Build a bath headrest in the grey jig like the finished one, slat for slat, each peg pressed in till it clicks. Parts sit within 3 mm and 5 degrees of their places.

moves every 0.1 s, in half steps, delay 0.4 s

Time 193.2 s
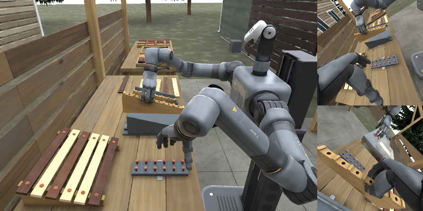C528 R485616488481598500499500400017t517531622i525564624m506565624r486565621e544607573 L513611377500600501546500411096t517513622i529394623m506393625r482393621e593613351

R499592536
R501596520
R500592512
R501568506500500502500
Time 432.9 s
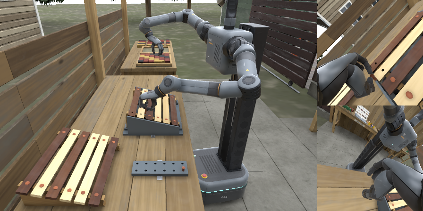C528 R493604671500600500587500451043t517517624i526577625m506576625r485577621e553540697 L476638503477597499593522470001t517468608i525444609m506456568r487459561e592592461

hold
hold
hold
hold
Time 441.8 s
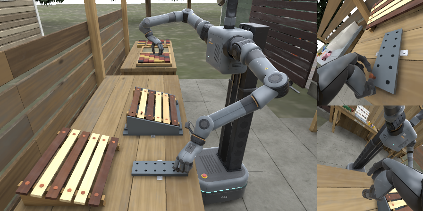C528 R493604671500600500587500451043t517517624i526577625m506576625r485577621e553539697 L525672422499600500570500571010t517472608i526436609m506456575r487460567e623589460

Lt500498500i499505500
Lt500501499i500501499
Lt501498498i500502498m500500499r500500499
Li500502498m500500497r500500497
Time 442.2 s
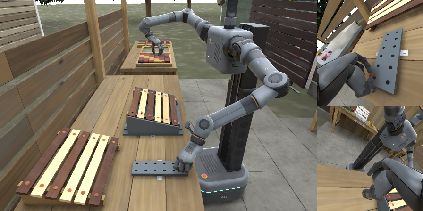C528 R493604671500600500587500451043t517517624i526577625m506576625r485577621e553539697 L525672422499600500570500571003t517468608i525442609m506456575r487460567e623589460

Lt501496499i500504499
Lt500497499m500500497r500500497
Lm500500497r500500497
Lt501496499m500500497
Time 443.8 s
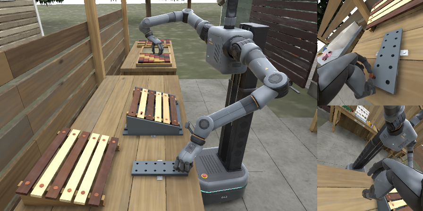C528 R493604671500600500587500451043t517517624i526577625m506576625r485577621e553539697 L525672422499600499570501572010t517473607i525437608m506456572r487460564e623589461

hold
hold
hold
hold
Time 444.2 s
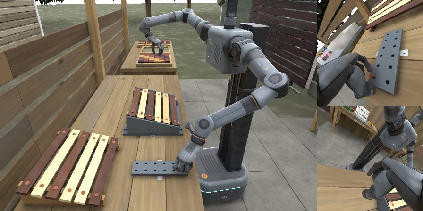C528 R493604671500600500587500451043t517517624i526577625m506576625r485577621e553539697 L525672422499600499570501571010t517472607i526435609m506456575r487460566e623589461

hold
L498498498502500500500t501498500i500502500
Lt500495500i499504500
L500500500i499504500
Lt500497500i500505500
Li499505500
Lt500499500
Lt500501500
Lt501500499i500501499
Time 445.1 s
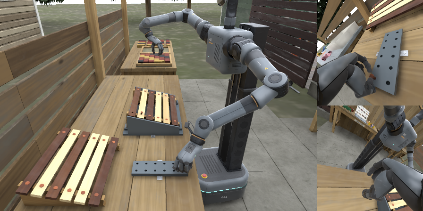C528 R493604671500600500587500451043t517517624i526577625m506576625r485577621e553539697 L524672422500600500570500571004t517468607i525439609m506456575r487460566e623589460

Lt501497498i500502498m500500497r500500498
Lt501498499r500500497
Lt500497499i500503499m500500497
Lm500500497r500500497
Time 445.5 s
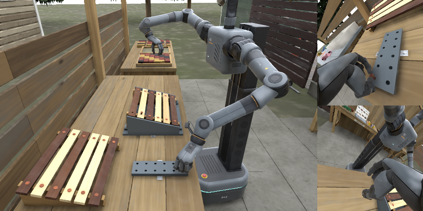C528 R493604671500600500587500451043t517517624i526577625m506576625r485577621e553539697 L524672422499600500570500571002t517468608i525443609m506456575r487460566e623589460

Lm500500497
Lm500500498
Lt500499500i500501500m500500501r500500501
Lt500501500i500499500m500500502
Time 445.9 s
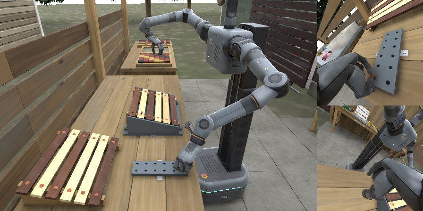C528 R493604671500600500587500451043t517517624i526577625m506576625r485577621e553539697 L524672422500600500570500571001t517467607i525444608m506456572r487460564e623589460

Lt500502500i500498500
Lt500503500i500497500
Lt500504500i500494500m500500501r500500501
Li501493501m500500502r500500502
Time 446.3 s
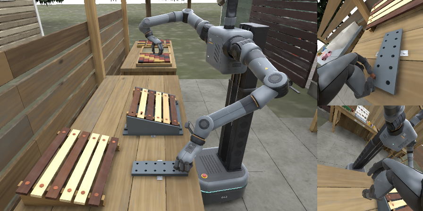C528 R493604671500600500587500451043t517517624i526577625m506576625r485577621e553539697 L524672422499600500570500571000t517467607i525444608m506456570r487460563e623589460

Lt500502501m500500503r500500503
hold
hold
Li500499500m500500501
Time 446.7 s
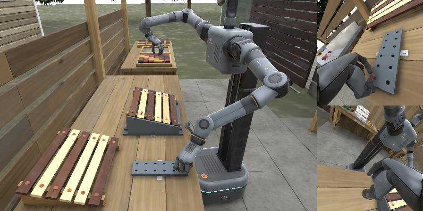C528 R493604671500600500587500451043t517517624i526577625m506576625r485577621e553539697 L524672422500600500570500571006t517471607i525440608m506456572r487460564e623589460

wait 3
L499500504
L497500508t501497500i500503500
Lt501495500i500505500
hold
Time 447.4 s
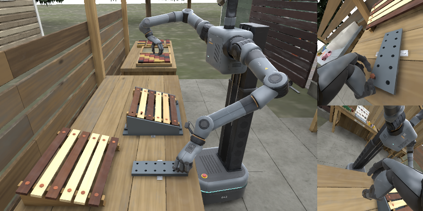C528 R493604671500600500587500451043t517517624i526577625m506576625r485577621e553539697 L524672422500600500570500571010t517472608i526435609m506456575r487460566e623589460

Li500505500
Li500505500
Lt500499500i500505500
Lt500501499i500501499
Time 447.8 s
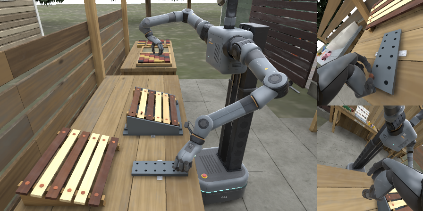C528 R493604671500600500587500451043t517517624i526577625m506576625r485577621e553539697 L524672423500600500570500572004t518468608i525439609m506456575r487460566e623589460

Lt500498498i500502498m500500498r500500498
Lm500500497r500500497
Lt500496499i499504499m500500497
Lm500500497r500500497
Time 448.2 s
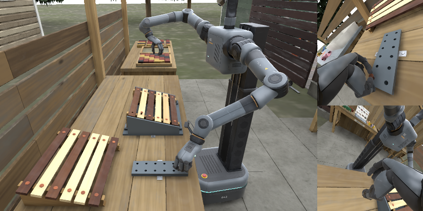C528 R493604671500600500587500451043t517517624i526577625m506576625r485577621e553539697 L524672423499600500570500571002t517468608i525443609m506456575r487460566e623589460

Lm500500497
Lm500500497r500499498
Lt501497499i500502499
Lt500499500i500501500m500500501r500500501
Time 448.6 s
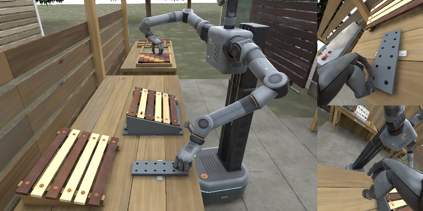C528 R493604671500600500587500451043t517517624i526577625m506576625r485577621e553539697 L524672423499600500570500571002t517468607i525444609m506456571r487460563e623589460

Lt500501500i500499500m500500502
Lt500502500i500498500
Lt500503500i500497500
Lt500503500i500497500
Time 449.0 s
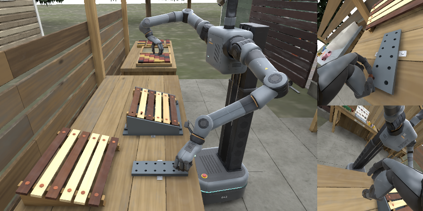C528 R493604671500600500587500451043t517517624i526577625m506576625r485577621e553539697 L524672423499600500570500572002t517468608i525444609m506456569r487459561e623589460

Lt500504500i500493500m500500501r500500501
Lt500502500m500500503r500500503
Lm500500503
Lm500500503r500500503
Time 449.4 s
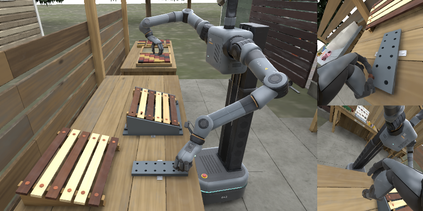C528 R493604671500600500587500451043t517517624i526577625m506576625r485577621e553539697 L524672423500600500570500572006t517471607i525441609m506456571r487459562e623589460

hold
hold
hold
hold
hold
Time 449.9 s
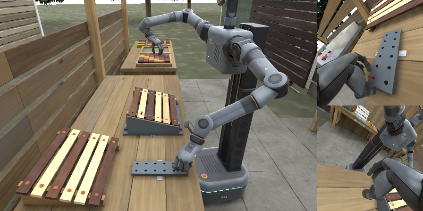C528 R493604671500600500587500451043t517517624i526577625m506576625r485577621e553539697 L524672423500600500570500571010t517473607i526435609m506456575r487459566e623589460

hold
L504500498
L506500497t501497500i500503500
Lt501495500i500505500
hold
Lt500497500i500505500
Li500505500
Li500505500
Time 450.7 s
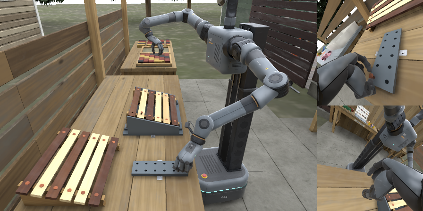C528 R493604671500600500587500451043t517517624i526577625m506576625r485577621e553539697 L525672423500600500570500571007t517470608i525438609m506456575r487459567e624589460

Lt500502500i500500499
Lt501499499i500501499m500500499r500500499
Lt501497498i500501498m500500497r500500497
Li500504499
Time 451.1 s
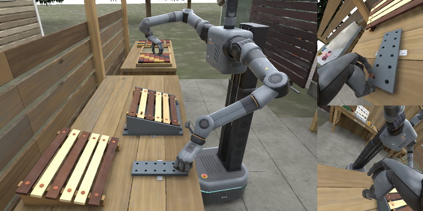C528 R493604671500600500587500451043t517517624i526577625m506576625r485577621e553539697 L525672423499600500570500571002t517468608i525443609m506456575r487459567e624589460

Lt500496499m500500497r500500497
Lt500497499m500500497r500500497
Lm500500497
L500500498t501496499r500499498
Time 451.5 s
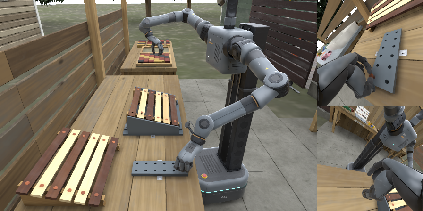C528 R493604671500600500587500451043t517517624i526577625m506576625r485577621e553539697 L525672423500600500570500571002t518468607i525443608m506456572r487459564e624589460

Lm500500498
L500500498
L500500498
L499500496
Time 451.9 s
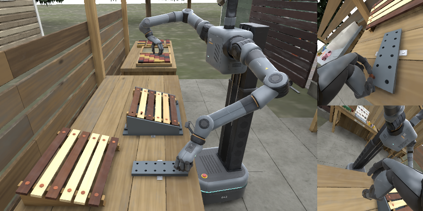C528 R493604671500600500587500451043t517517624i526577625m506576625r485577621e553539697 L525672422499600500570500571002t517468607i525444608m506456569r487459561e623589460

L500496498
L500490500
L500484500t501497499r500500499
L500478500t501498499i500502499
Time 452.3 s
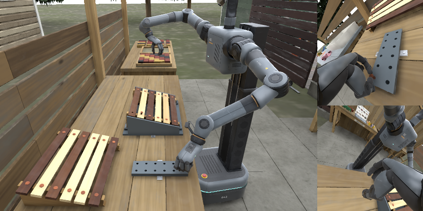C528 R493604671500600500587500451043t517517624i526577625m506576625r485577621e553539697 L525672422500600500570500571001t517468608i525444609m506456568r487458561e623589460

L498472502498500500500
L493466509498502500500e499472492
L478466531498512502500e497472492
L461468556499522504500
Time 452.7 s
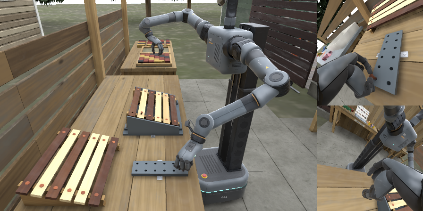C528 R493604671500600500587500451043t517517624i526577625m506576625r485577621e553539697 L524668422499600500570500572001t517468608i525444609m506456568r487458560e624586460

L449470573497528504500
L442470580497532504500
L440472582497532506500
L440472582497532506500
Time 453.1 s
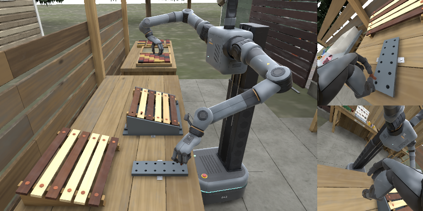C528 R493604671500600500587500451043t517517624i526577625m506576625r485577621e553539697 L520661428498600498576503565001t517468608i525444609m506456568r487458560e623581458

L440472582497532506500
L440470582497534506500
L442470582497534506500
L442470582497532506500
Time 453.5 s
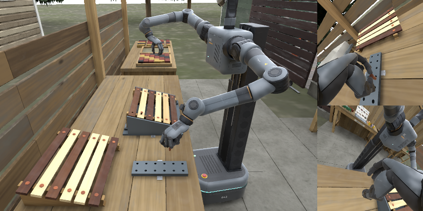C528 R493604671500600500587500451043t517517624i526577625m506576625r485577621e553539697 L507655446493600496589508545001t517468608i525444609m506456568r487458560e619583458

L442470582497532506500
L440470582497532506500
L440472580497532506500e446510503
L442472580497532506500
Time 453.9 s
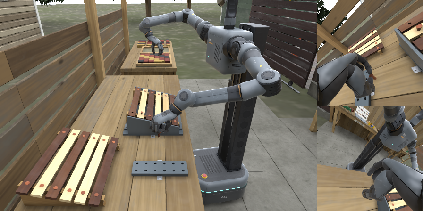C528 R493604671500600500587500451043t517517624i526577625m506576625r485577621e553539697 L494648465487599496597513521001t517468608i525444609m506456568r487458560e611586458

L442470580497532506500t501497499i500503498
L442470582499532506500t501498499i500502499
L440470582497532506500t501497499i500503498m500500499
L442472580497532506500r500500499
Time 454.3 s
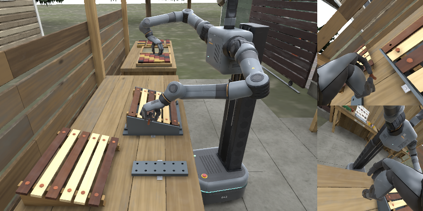C528 R493604671500600500587500451043t517517624i526577625m506576625r485577621e553539697 L480642483482598496598518497001t517468608i525444609m506456568r487458560e599589459

L448484569497528504500
L457498554499522504500
L470514532m500499499
L483524512500504502500
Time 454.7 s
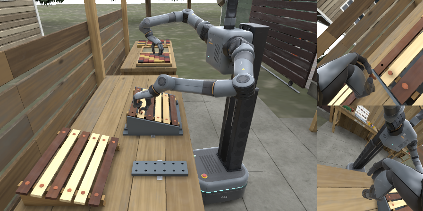C528 R493604671500600500587500451043t517517624i526577625m506576625r485577621e553539697 L467636501477597499594522473001t517468608i525444608m506456567r487458559e585591462

L494518503t501498499i500502499
L500506498m500500501r500500501
hold
hold
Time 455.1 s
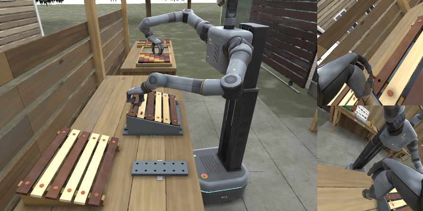C528 R493604671500600500587500451043t517517624i526577625m506576625r485577621e553539697 L460639509475597500590523462002t517468608i525444608m506455566r487458559e577594466

hold
L502510500
L504520499500500498500
L500520498
L492516497
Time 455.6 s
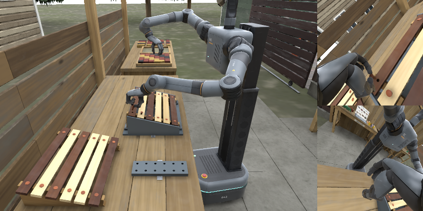C528 R493604671500600500587500451043t517517624i526577625m506576625r485577621e553539697 L460639509475597500590523463002t517468608i525444608m506455567r487458560e577594466

L490516499
L494518501
L496522501500500502500
L494526501
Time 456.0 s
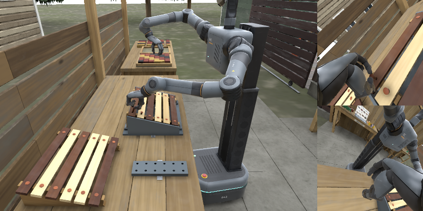C528 R493604671500600500587500451043t517517624i526577625m506576625r485577621e553539697 L460643508476597500590522463002t517468608i525444608m506455567r487458560e577596467

L492534499t501496500i500503499
L492534499t501496499r500500499
L494534499
Lt501496500
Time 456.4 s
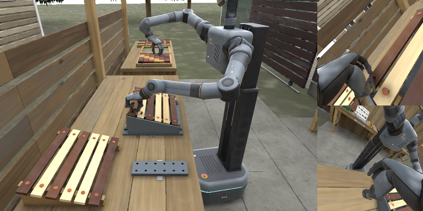C528 R493604671500600500587500451043t517517624i526577625m506576625r485577621e553539697 L459646509475597500590523463002t517468607i525444608m506455567r487458560e576598469

Lr500500501
L500516498
Lt501497500i500502499
L502508498t500499500i500501500r500500499
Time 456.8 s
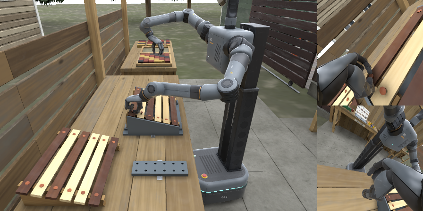C528 R494604671500600500587500451043t517517624i526577625m506576625r485577621e553539697 L458649509474597500590524463002t517468606i525444608m506455567r487458559e575599470

L502502498t500501500i500499500
L502500500t500502500i500499500
Lt500503500i500498500
L502500500t500504500i500497500
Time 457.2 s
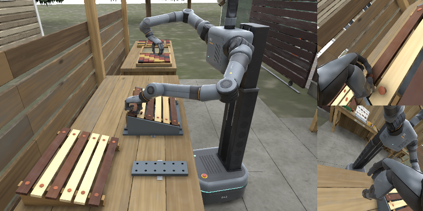C528 R493604671500600500587500451043t517517624i526577625m506576625r485577621e553539697 L457649509475597500590524463002t517468606i525444608m506455567r487458560e575599470

L502498500t500504500i500495500
L506490497t500501500
L510480497500500498500i500496500
L515488492497500490500t500500501i500497501m500501503r500501503
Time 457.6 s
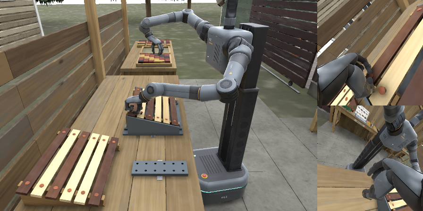C528 R493604671500600500587500451043t517517624i526577625m506576625r485577621e553539697 L458649509475597500590523463005t517470606i525442608m506455567r487458559e575599470

L517498488494498485500m500501505r500501505
L509504491494498489500i500498501m500500506r500501506
L502506498m500500505r500500505
L498510500r500500503
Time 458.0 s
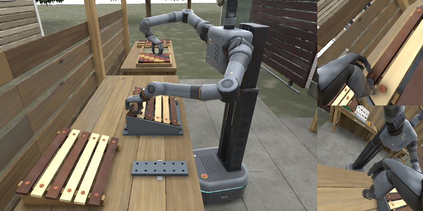C528 R493604671500600500587500451043t517517624i526577625m506576625r485577621e553539697 L459647508477597500590522463009t517472606i525438608m506455567r487458559e576597468

L496514501t501500501
L496524499
L494534499
L496534497i500498503
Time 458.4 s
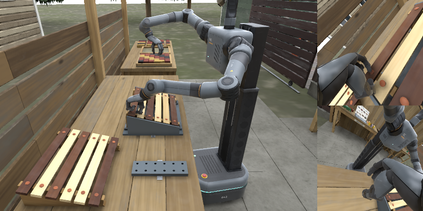C528 R493604671500600500587500451043t517517624i526577625m506576625r485577621e553539697 L461648506483598497592515463010t517472607i526435609m506456574r487460565e575596468

L499530496i500496505
Li501494507
hold
L503526496i501492508
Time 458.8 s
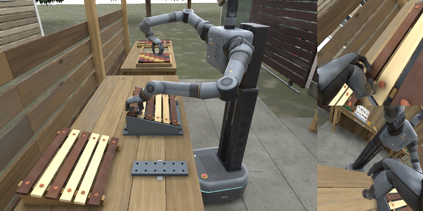C528 R494604671500600500587500451043t517517624i526577625m506576625r485577621e553539697 L460649507481598497591517463008t518472608i525439605m506456574r487460566e574597469

L505516495i501491508
L507502495i501491508e503486492
L508490497i501491507
L506482499
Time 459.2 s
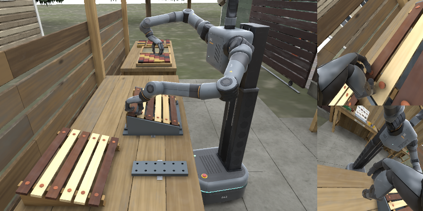C528 R494604671500600500587500451043t517517624i526577625m506576625r485577621e553539697 L460649507481598498591517463008t518472608i525439606m506456574r487460566e575597469

L504486499
Li500503497
L502498500i500506496
Li500505496
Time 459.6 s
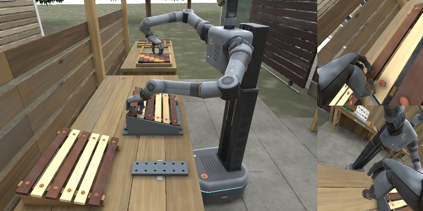C528 R493604671500600500587500451043t517517624i526577625m506576625r485577621e553540697 L461647506483598497592515463013t518472608i526430614m506456574r487460566e576594467

hold
Lt511494502i501491504m500499506r500500502
Lt534478500i503464508m500489531r500501516
Lt546459490i506441499m500447550r499475547
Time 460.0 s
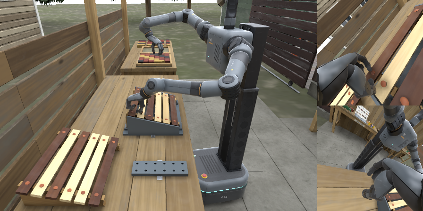C528 R493604671500600500587500451043t517517624i526577625m506576625r485577621e553539697 L462646506483598497592515463011t518472608i526434610m506456574r487460566e576594467

Lt537446475i506441486m500404528r494424546
Lt507444466i504463483m500404494r492403516
Lr492421482
Lt488481487i501493494m500488491r497472486
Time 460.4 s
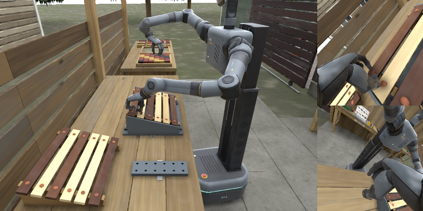C528 R493604671500600500587500451043t517517624i526577625m506576625r485577621e553539697 L462646506483598497592515463016t551454609i529399618m506444609r487459588e576594467

Lt495498500i499506506m500505504r499494495
Lt497513509i496537524m500542519r502519511
Lt491528513i493569527m500585502r506568512
Lt479540509i492579514m500591467r508592479
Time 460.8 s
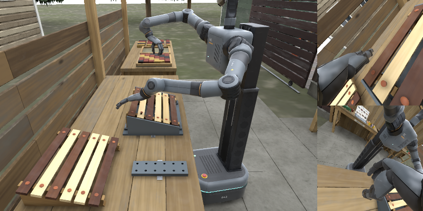C528 R493604671500600500587500451043t517517624i526577625m506576625r485577621e553539697 L462646506483598497592515463026t561399576i533361601m506351606r479361602e576594467

Lt468543498i495553501m500558451r506572455
Lt474532494r502530454
Li498523495m500503487
Lt496507497i498524495m500501496r500500492
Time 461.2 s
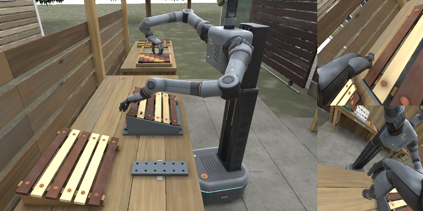C528 R493604671500600500587500451043t517517624i526577625m506576625r485577621e553539697 L461645506482598497592515463000t551423587i527417629m506437611r485430614e576594467

R501498496 L516510496t498503498i498526494r500500497
L540504499502502502500i498529493
L563502502503502508500i497530492
L569518505503504506500i497534491
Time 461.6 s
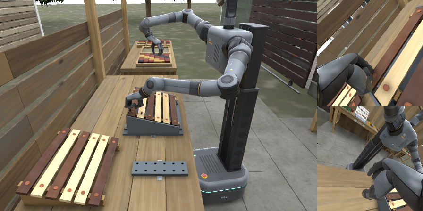C528 R493604671500600500587500451043t517517624i526577625m506576625r485577621e553539697 L460644507481598497591516463000t525454581i525431629m506456576r487460568e575594467

R514492498500498502500 L564536510504504501500i496542489
R512494500500500502500 L510492501500500502500i496550488 B500500500
Li499516494
R498502502 L484482500i500504498
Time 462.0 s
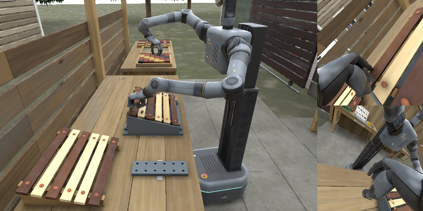C528 R491605671501600500587499451043t517517624i526577625m506576625r485577621e552539697 L464643506474597498590524465001t524456580i527419629m506456575r487460567e583595464

R494504503 Li500501500
L496500502500502498500i500499500
Li500498501
L508494499
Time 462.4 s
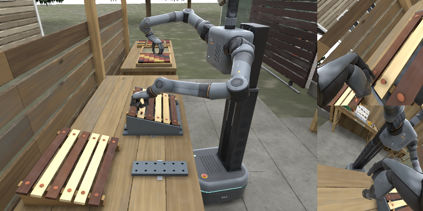C528 R493604671500600500587500451043t517517624i526577625m506576625r485577621e553539697 L466642506473596498590525465000t523458581i523456622m506456575r487460567e584596464

L512488500i500498501
L521492503502500498500t500499500i500499500
R498500498 L531502506501502496500
R500500498 L531508508i500501500
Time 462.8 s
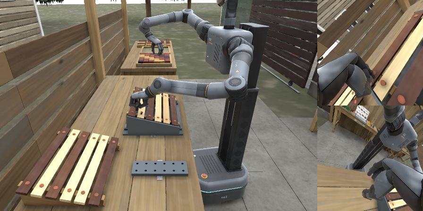C528 R493604671500600500587500451043t517517624i526577625m506576625r485577621e553539697 L466642506474596498590524464000t524457581i523453624m506456575r487460567e583595464

L523512507502502498500i500499500
L510512503i500500501
L500514502
L496512501
